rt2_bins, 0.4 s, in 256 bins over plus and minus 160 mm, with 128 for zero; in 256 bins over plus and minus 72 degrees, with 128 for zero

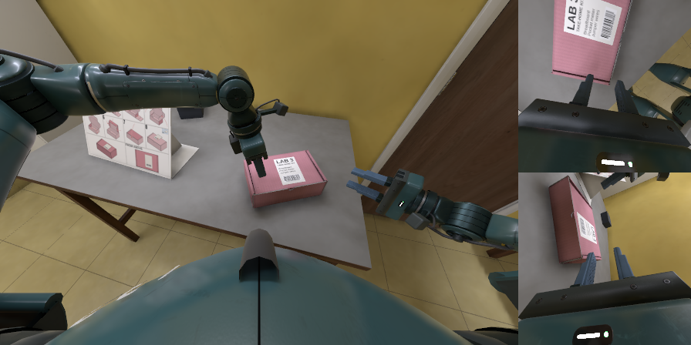R 399 -250 995, 64 76 -13, 16 3 99, 33. L 430 -1 1010, 5 -21 -98, -97 -23 0, 40. Base. Head 0 48. Camera 108 0 1341, 67 0 -74, 0 -100 0

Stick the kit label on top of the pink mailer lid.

0 128 128 128 128 128 128 178 122 146 134 128 128 128 162 128 128 128 128 128
